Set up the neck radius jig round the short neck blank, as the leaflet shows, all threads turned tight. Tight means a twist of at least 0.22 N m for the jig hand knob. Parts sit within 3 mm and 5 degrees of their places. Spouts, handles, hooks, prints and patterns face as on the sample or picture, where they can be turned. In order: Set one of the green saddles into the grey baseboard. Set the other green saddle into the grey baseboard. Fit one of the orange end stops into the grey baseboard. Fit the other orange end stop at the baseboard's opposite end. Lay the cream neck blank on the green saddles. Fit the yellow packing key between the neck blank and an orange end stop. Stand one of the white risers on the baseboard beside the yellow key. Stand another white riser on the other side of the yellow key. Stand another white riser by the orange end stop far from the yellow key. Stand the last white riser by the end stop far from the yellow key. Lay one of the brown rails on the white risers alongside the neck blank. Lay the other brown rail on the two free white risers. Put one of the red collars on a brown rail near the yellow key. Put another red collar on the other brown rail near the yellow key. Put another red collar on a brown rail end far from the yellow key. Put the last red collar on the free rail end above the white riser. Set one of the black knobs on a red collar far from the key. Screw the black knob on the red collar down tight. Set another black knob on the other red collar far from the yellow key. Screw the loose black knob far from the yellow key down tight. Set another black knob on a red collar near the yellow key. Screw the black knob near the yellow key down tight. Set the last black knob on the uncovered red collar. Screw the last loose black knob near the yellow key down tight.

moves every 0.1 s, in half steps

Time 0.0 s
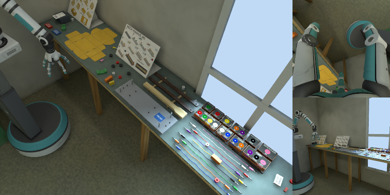C550 R348791556500600500419500559158t500410647i585472647m553573647r447573647l415472647e276659576

R498498500
R498504500
R498514500e500516500
R498530500e498532500
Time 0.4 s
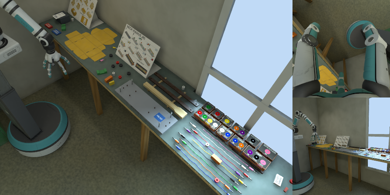C550 R348794555500600500419500559158t500410647i585472647m553573647r447573647l415472647e276660576

R498542500e500542500
R500550500e506544499
R500548500e506544499
R498540500e500540500
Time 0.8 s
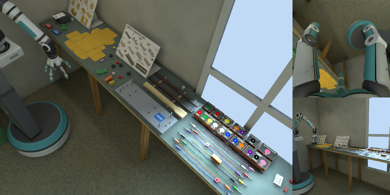C550 R348804555500600500419500559158t500410647i585472647m553573647r447573647l415472647e277670576

R498534500e496538501
R498536502e498540500
R498540502e500540500
R498538500e500540500
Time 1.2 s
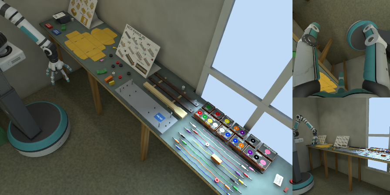C550 R348813556500600500419500559158t500410647i585472647m553573647r447573647l415472647e277679576

R500534500e498538500
R500526500e492536501
R498514500e492522501
hold
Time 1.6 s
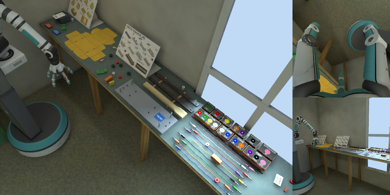C550 R348818556500600500419500559158t500410647i585472647m553573647r447573647l415472647e276686576

hold
hold
hold
R493500520500498500500t500501500i499500500l501500500
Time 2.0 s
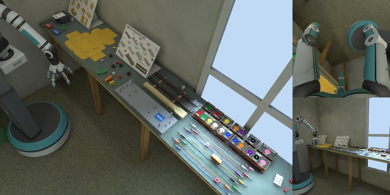C550 R348818556500600500419500559158t500410647i585472647m553573647r447573647l415472647e276686576

R485500541500496500500t500504500i496501500m498497500r502497500l504501500
R475500565500494500500t500507500i493502500m496494500r504494500l507502500
R469502585500490500500t500510500i491503500m494492500r506492500l509503500
R467502596502488502500t500510500i490504500m494491500r506491500l510504500
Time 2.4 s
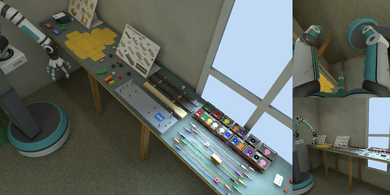C550 R343818569500600500416500555150t500417647i579474647m549567647r451567647l421474647e272684581

R465502598502486502500t500509500i490504500m494491500r506491500l510504500
R465502598502484502500t500506500i490503500m494491500r506491500l510503500
R465502598502484502500t500505500i490503500m493491500r507491500l510503500
R465502600502482502500t500505500i490503500m493491500r507491500l510503500
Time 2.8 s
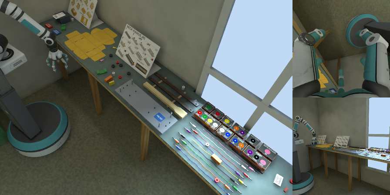C550 R335819594498600500410499543123t500428647i565479647m540555647r460555647l435479647e267682588

R465502600502482502500t500506500i490503500m494492500r506492500l510503500
R465502598504480501500t500507500i496501500m498497500r502497500l504501500
R465502598504480501500t500508500i496501500m498497500r502497500l504501500
R465502596504480501500t500500499i499501500m499499500r501499500l501501500
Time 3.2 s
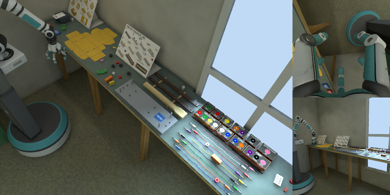C550 R328820613498600501405498531110t500435647i559481647m537550647r463550647l441481647e264681594

R460504595505478503500t500506500i485505499m491487499r509487499l515505499
R456504593505478503500t500499500i499500500m499500500r501500500l501500500
R452502592504478501500t500503500i501500500m500501500r500501500l499500500
R447500589504478501500t500502500i506498500l494498500
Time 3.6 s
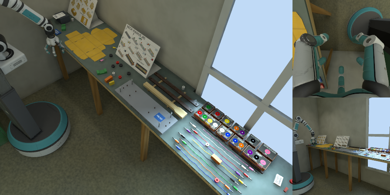C550 R317821637496600503401496512103t500437647i555482647m534547647r466547647l445482647e263682599

R442502586505478503500t500503500
R440502584505478503500
R438502584504478501500
R438502582504480501500
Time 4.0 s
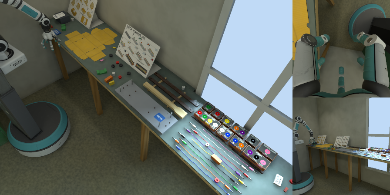C550 R304821656495600504400495495103t500440647i557482647m535548647r465548647l443482647e260682605

R438502582504480501500
R438502582504480501500
R437500581505480503500
R437500581505480503500
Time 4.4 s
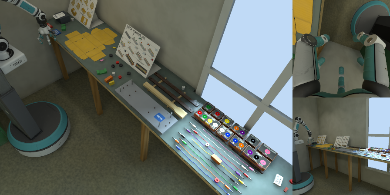C550 R289822675493600505402494480103t500440647i557482647m535548647r465548647l443482647e258684613

R438502582504482501500
R435502581504484501500
R437502581504484501500
R437502581504484501500
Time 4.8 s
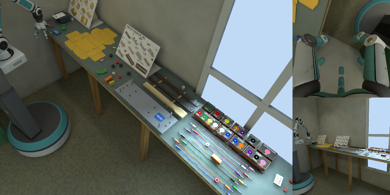C550 R275823694492600505406495467103t500440647i557482647m535548647r465548647l443482647e255687622

R437500581502486502500
R441500576502488502500
R445500569504490501500
R457500553
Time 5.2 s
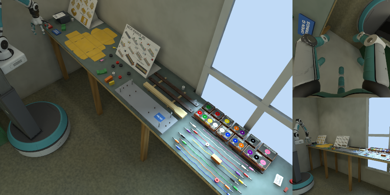C550 R262823711492599506409495459103t500440647i557481647m535548647r465548647l443482647e251691632

R472500536502498502500
R487498517
hold
hold
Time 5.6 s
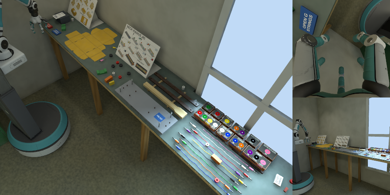C550 R260823714491599506409495459103t500440647i557481647m535548647r465548647l443481647e250693635

hold
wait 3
R501496496
hold
R501498496
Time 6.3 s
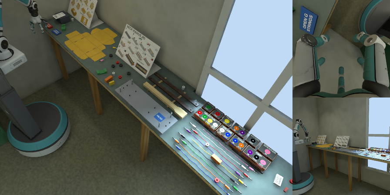C550 R260823714491599507409495459103t500440647i557481647m535548647r465548647l443481647e250693635

hold
hold
B502501499
B509505495
B518510491
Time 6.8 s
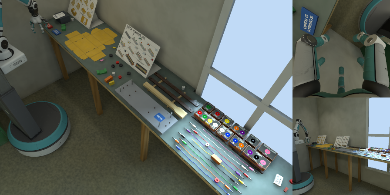C550 R261823715491599507409495459103t500440647i557482647m535548647r465548647l443481647e251693637

B527516486
B535520482
B541523479
B545525477
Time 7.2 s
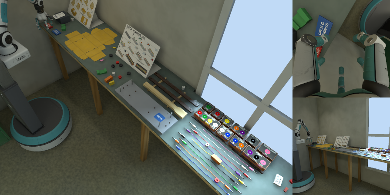C550 R269823728491599507407495463103t500440647i557482647m535548647r465548647l443481647e256693652

B547526475
B547525475
B545524476
B542523478
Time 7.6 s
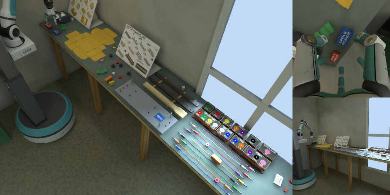C550 R286823751492599508404494471103t500440647i557481647m535548647r465548647l443481647e265693674

B536520481
B529516485
B520511489
B511506494
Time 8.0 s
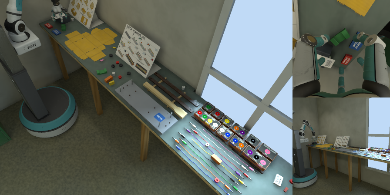C550 R296823763492599508403494476103t500440647i557481647m535548647r465548647l443481647e272693687

hold
hold
hold
hold
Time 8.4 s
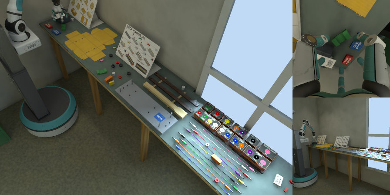C550 R297823763492599508403495476103t500440647i557481647m535548647r465548647l443481647e273693687

hold
hold
hold
hold
hold
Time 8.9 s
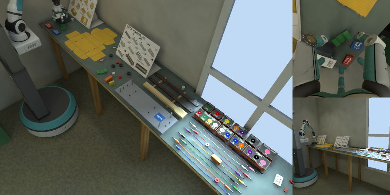C550 R297823763492599508403495476103t500440647i557481647m535548647r465548647l443481647e273693688

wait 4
Rt500524500i499500500m491488500r509488500l501500500
hold
Rm492488500r508488500
Rt500507499m493490499r507490499
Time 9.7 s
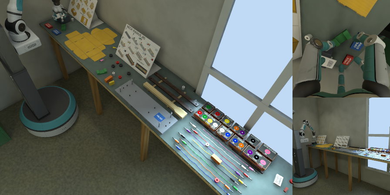C550 R297823763492599508403495476072t500462647i556481647m527538647r473538647l444481647e273693688

hold
hold
Rm499498500r501498500
hold
hold
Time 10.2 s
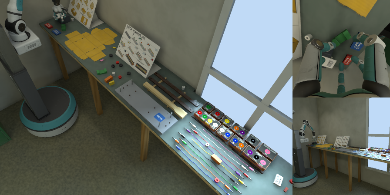C550 R297823763492599508403495476060t500463647i556481647m523532646r477532646l444481647e273693688

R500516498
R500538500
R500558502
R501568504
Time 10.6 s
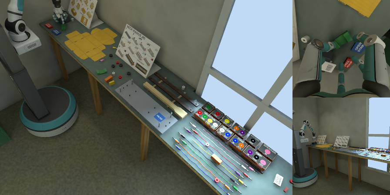C550 R297831764492599508403494476060t500463647i556481647m523531647r477531647l444481647e275696692

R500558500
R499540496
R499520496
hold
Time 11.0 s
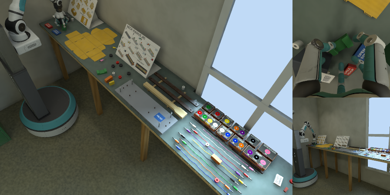C550 R297841764492599508403494476060t500463647i556481647m523531647r477531647l444481647e277701698

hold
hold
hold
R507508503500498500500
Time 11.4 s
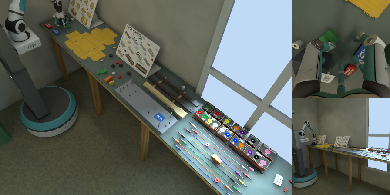C550 R297841765492599508403495476060t500463647i556481647m523531647r477531647l444481647e277701698

R514518510
R512530508
R506538501
R502534498
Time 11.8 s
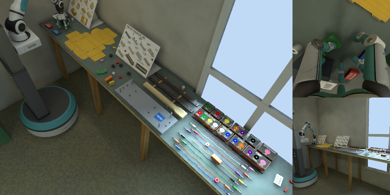C550 R300847767493599508403495475058t500466645i556481647m523531647r477531647l444481647e279706702

R497534494t500496502
R495532493t500491505
Rt500488507
hold
